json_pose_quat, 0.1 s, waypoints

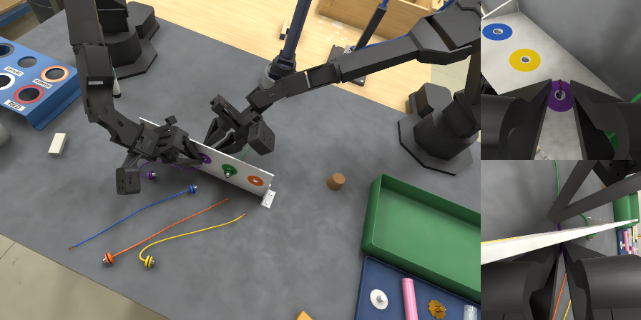R 369 -131 59, -17 77 -62, 19 64 74, 2. L 335 -116 60, 50 -56 -66, -4 74 -67, 18. Camera 667 -37 565, -55 -1 -84, -23 96 14
{"right": {"position": [0.369, -0.131, 0.059], "rotation": [0.117, -0.050, -0.898, -0.420], "gripper": 0.002}, "left": {"position": [0.335, -0.116, 0.060], "rotation": [0.237, -0.110, 0.903, -0.341], "gripper": 0.018}}

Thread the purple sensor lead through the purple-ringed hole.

{"right": {"rotation": [0.117, -0.051, -0.898, -0.421], "gripper": 0.000}, "left": {"position": [0.335, -0.117, 0.060], "rotation": [0.237, -0.110, 0.904, -0.340], "gripper": 0.000}}
